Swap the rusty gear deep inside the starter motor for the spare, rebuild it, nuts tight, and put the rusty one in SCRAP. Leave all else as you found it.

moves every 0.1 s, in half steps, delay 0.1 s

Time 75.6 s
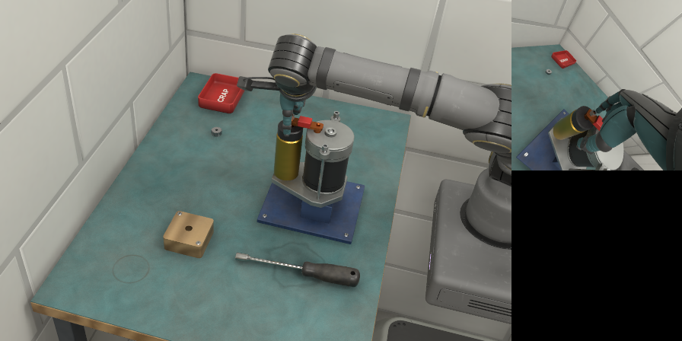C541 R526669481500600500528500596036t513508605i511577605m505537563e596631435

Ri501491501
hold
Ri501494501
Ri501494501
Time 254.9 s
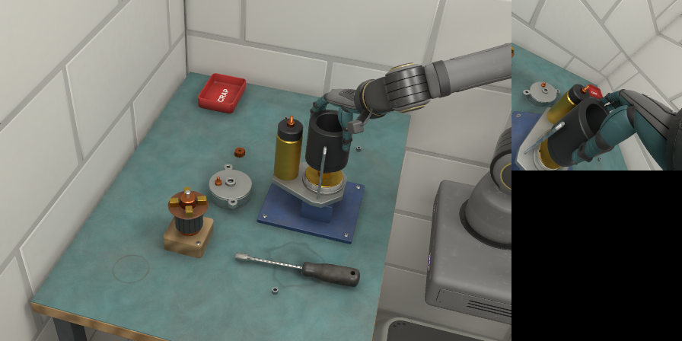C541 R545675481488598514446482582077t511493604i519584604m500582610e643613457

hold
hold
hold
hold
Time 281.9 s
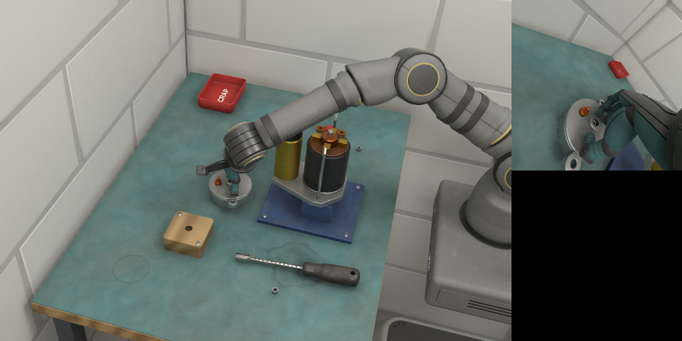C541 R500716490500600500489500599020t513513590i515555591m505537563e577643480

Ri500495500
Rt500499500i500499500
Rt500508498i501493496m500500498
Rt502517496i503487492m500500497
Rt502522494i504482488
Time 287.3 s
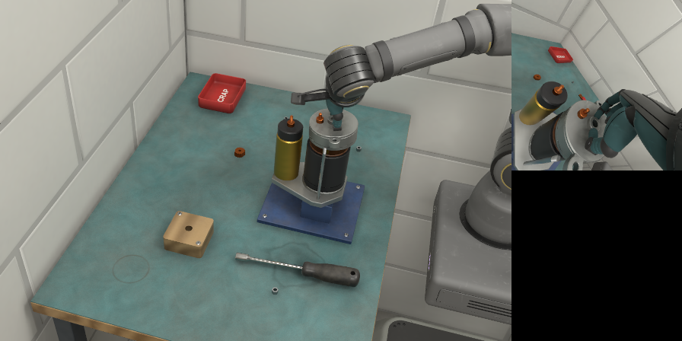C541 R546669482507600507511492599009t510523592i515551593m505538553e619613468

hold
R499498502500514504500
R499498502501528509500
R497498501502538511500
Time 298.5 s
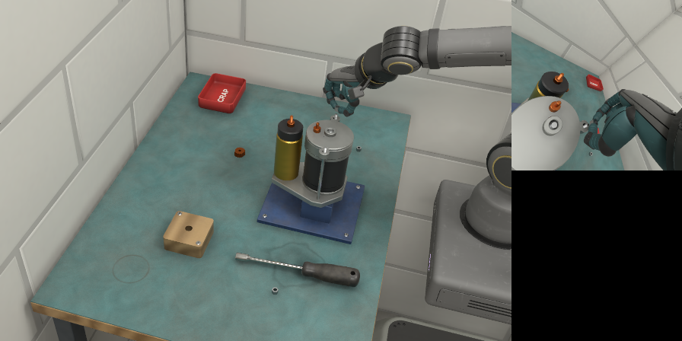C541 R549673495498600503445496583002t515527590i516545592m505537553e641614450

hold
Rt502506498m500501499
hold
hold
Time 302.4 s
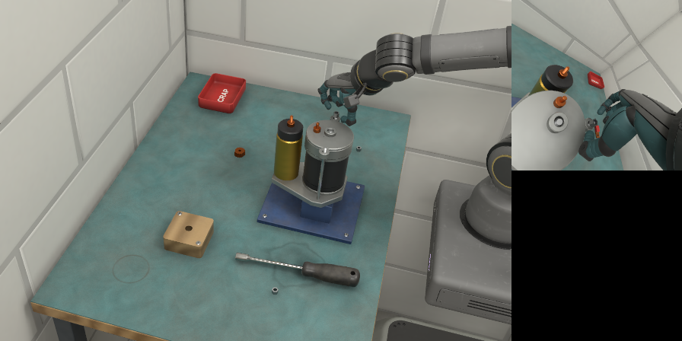C541 R549676496502600505445497583022t514516591i514563592m505537560e639614452

hold
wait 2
R499486502
R497462501
R495446492498498499500
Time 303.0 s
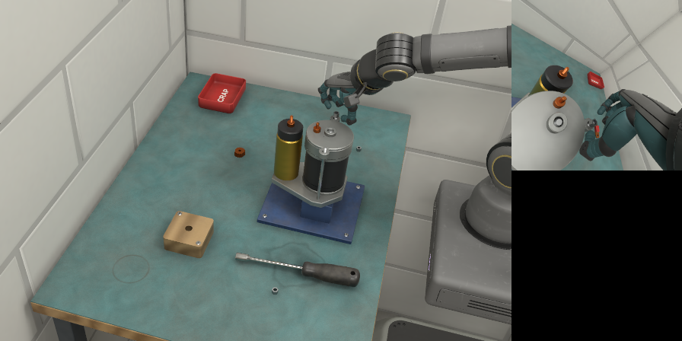C541 R549675496502600505445497583021t513516591i514563592m505536563e639614452

R488442476498494499500
R478456451498490499500
R466478421498484499500
R456500396498480499500
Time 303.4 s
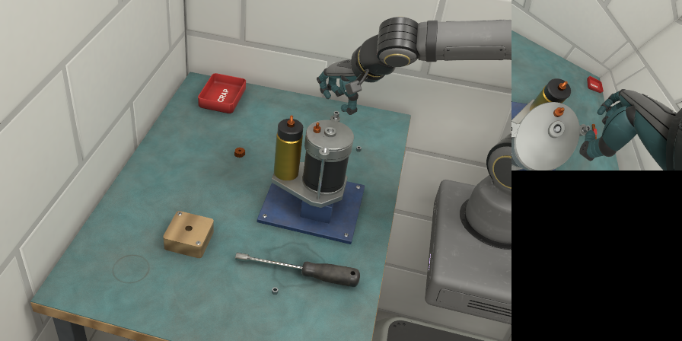C541 R547667491502600504442498582021t513516591i514563592m505536563e640614452

R451516381497478501500
R450530378497476501500
R453548386497478501500
R457566394496480500500
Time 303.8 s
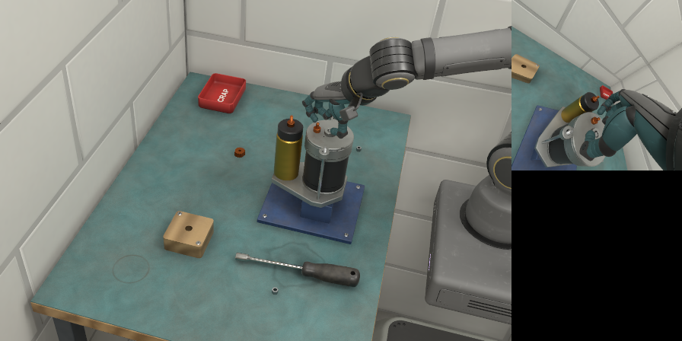C541 R540670473501600504433498574021t513516591i514563592m505536563e637613453

R458584401496482500500
R461596406496482500500
R461600406497482501500
R459602405497480501500
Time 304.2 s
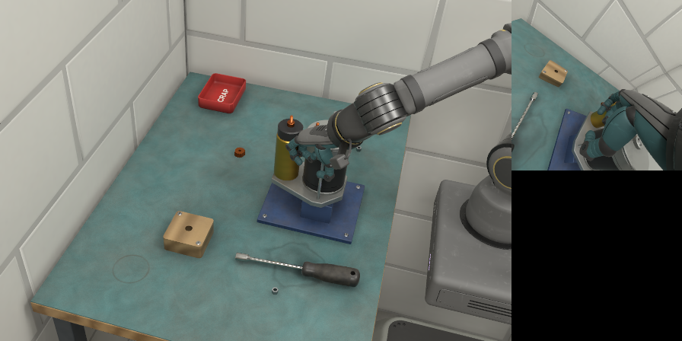C541 R533683458502600503426499568021t513516591i514563592m505536563e627612461

R459602403497480503500
R459604403497482503500
R461606404497482503500
R462606407497482501500
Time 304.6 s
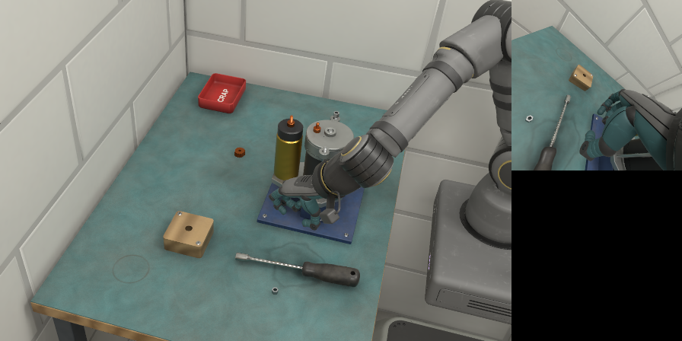C541 R527698443501600502420500560021t513516591i514563592m505536563e607617473

R464604409497482501500
R469596424497486501500
R479582447497490501500e434556477
R487560472
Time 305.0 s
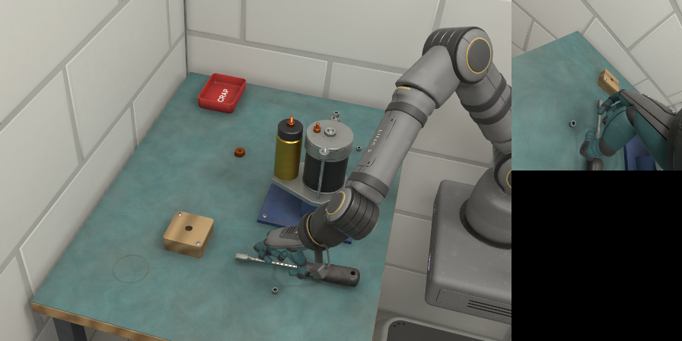C541 R522714429500600500415500553021t513516591i514563592m505536563e589627471

R496536488499496502500
R497516497
R500504500
hold
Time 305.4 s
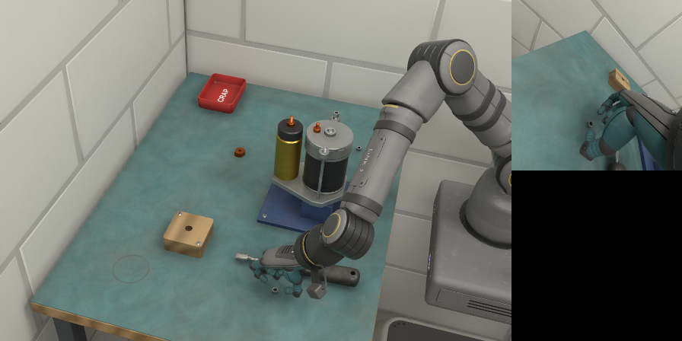C541 R520720426500600500414500551021t513516591i514563592m505536563e584632469

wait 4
R501496503
hold
hold
hold
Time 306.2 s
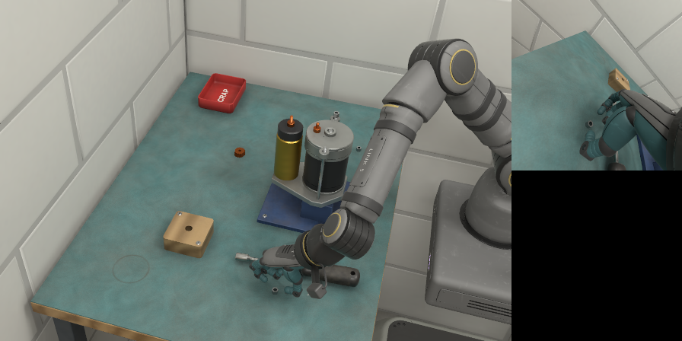C541 R521720426500600500414500551021t513516591i514563592m505536563e584632469

hold
R499508502500498500500t501505500i501495500
R499516502500494500500
R499522502501492498500i501495500
R499522504i500495500
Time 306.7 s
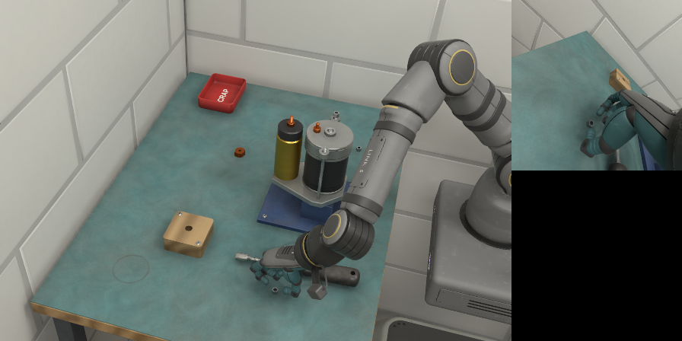C541 R520721426499600500413499549015t514520591i514559592m505536563e584632469

R499516502498496499500t500502500i500495500
Ri500495500
Rt500503500i500495500
R499500502500498500500t501503500i501495500
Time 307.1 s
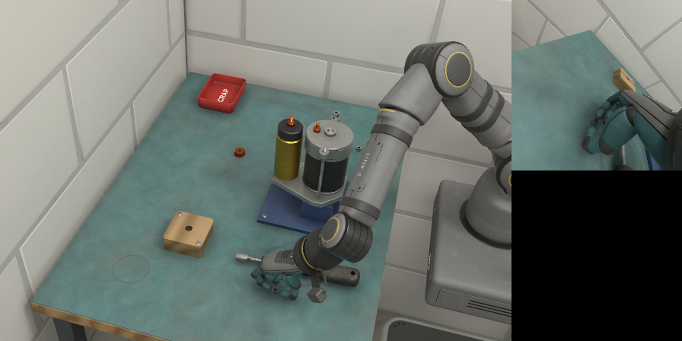C541 R520724426500600500412500547010t514522591i515553592m505536563e583633469

Rt501504500i501495500
Rt500504500i500495500
Ri501495500
Rt500503500i501495500
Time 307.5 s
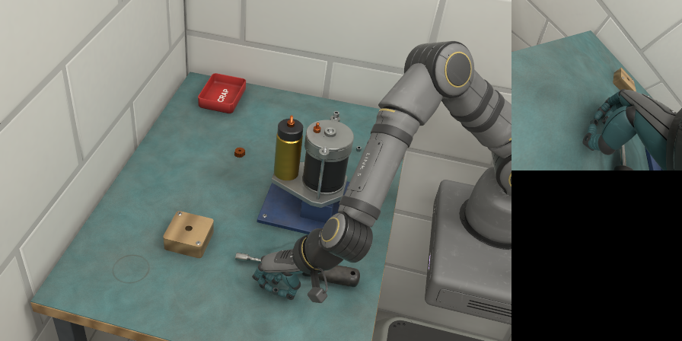C541 R520724427500600500412500547003t515526591i515548592m505536563e583633469

Rt500499499i500499499
Rt500502498i500498498m500500499
Rt501505497i501496497m500500497
Rt501506497i501495497
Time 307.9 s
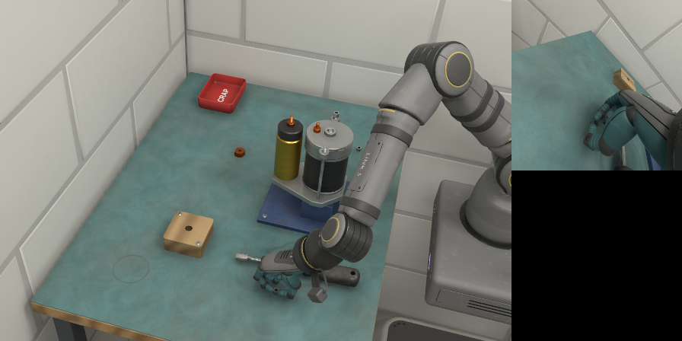C541 R520724427500600500412500547002t514526590i516546591m505536562e583633469

Rt501506498i501494498m500500497
Ri501494497m500500497
hold
Rm500500497
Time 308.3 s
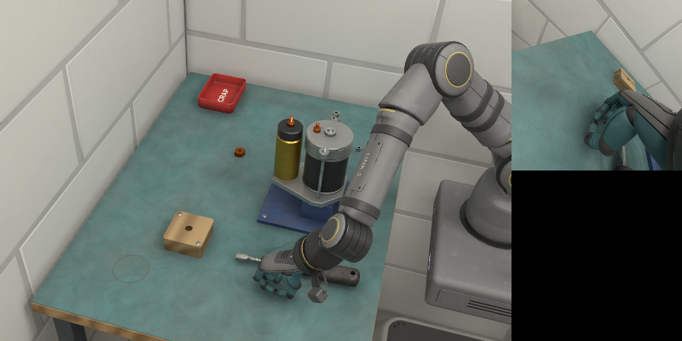C541 R520724427500600500412500547001t515527590i516546592m506536558e583633469

hold
hold
R500474504500502500500m500500497
R505448510500506500500
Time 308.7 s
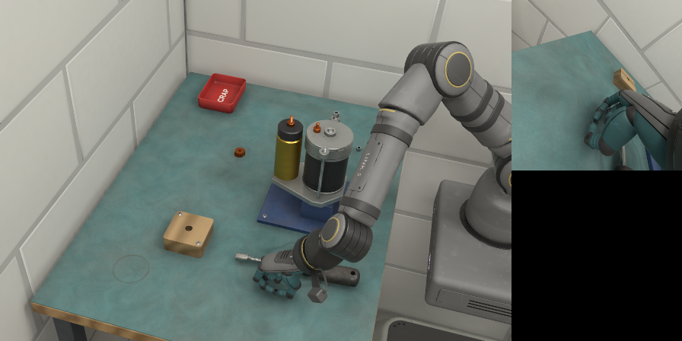C541 R520724427500600500412500547001t515527590i517546592m506536556e583633469

R513418528500516500500
R525402548502526501500e559448518
R534394568502536501500m500501499
R540392581502544501500
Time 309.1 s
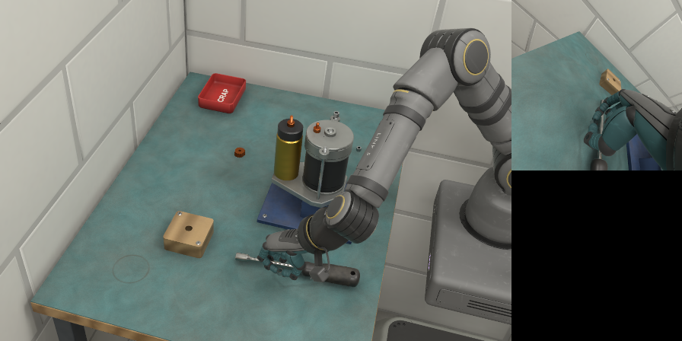C541 R522712431500600500416500554001t515527590i517546592m506536553e589628471

R542392586502548501500
R543392589504550501500
R545394590504550500500
R545394590504552500500
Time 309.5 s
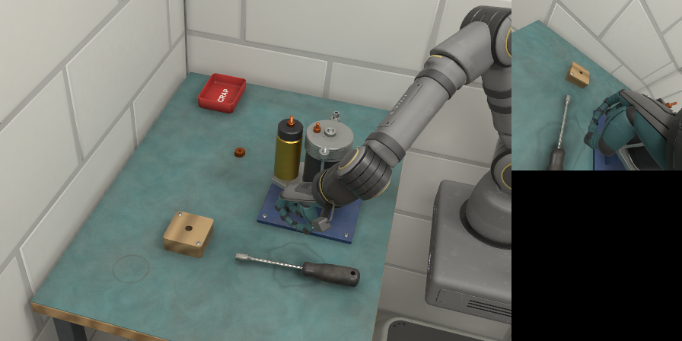C541 R529695444499600501432498573002t515527590i517546592m506537553e602618472

R545392590503552499500
R545394590502550501500
R543398589502548501500
R541408584504546501500
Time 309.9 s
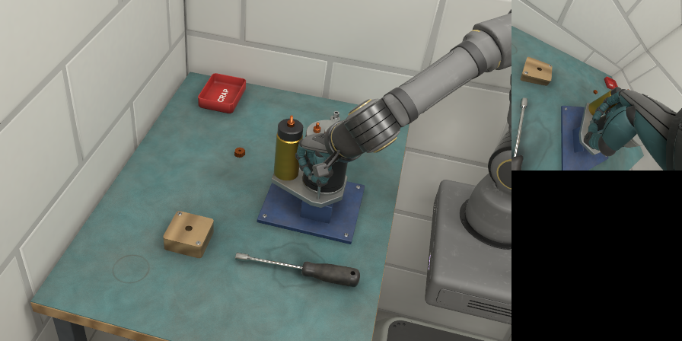C541 R536679458499600503454497589001t515527590i517546592m506537553e617613468

R535436571504540500500
R528468556503532499500
R518504537
R509528521500510500500
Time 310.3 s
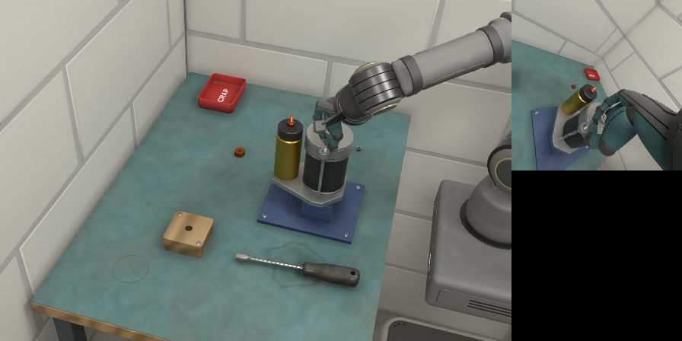C541 R541670468500600505473496596001t515527590i517546592m506537553e625612463

R503530510
R500520504500502500500
hold
Rt502506498
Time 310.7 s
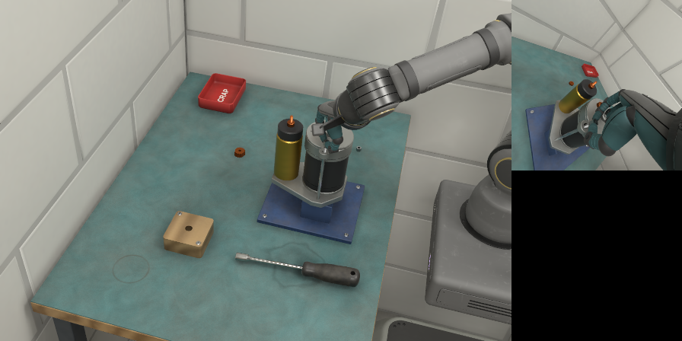C541 R542673470500600505476495597001t515527590i517546592m506537553e625612463

hold
hold
hold
hold
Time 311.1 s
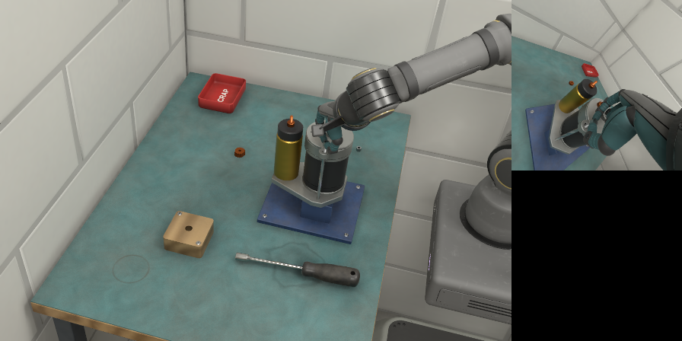C541 R542674470500600505476495597001t516527590i517546592m506537553e625612464

hold
R497500501
hold
hold
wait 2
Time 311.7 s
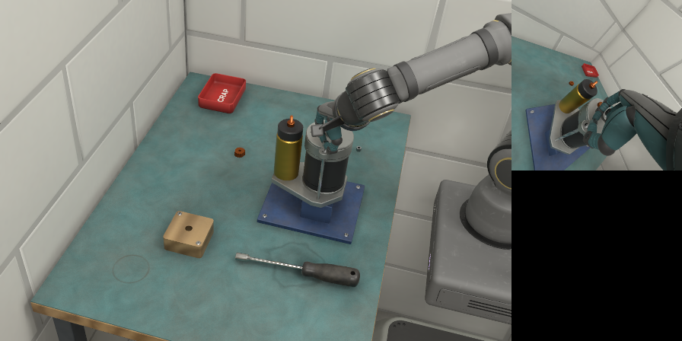C541 R542674470500600505476495597001t516527590i517546592m506537553e624612464

R501502503501500498500
R501504503
R501508503
R499510502499500497500
R499514502
R499514502
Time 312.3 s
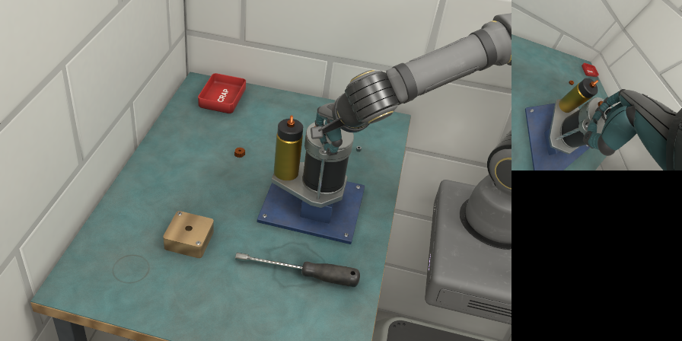C541 R542675470501600505476495597001t516527590i517546592m506537553e624612464

hold
hold
hold
Rt500504498
Rt500501499i500498499
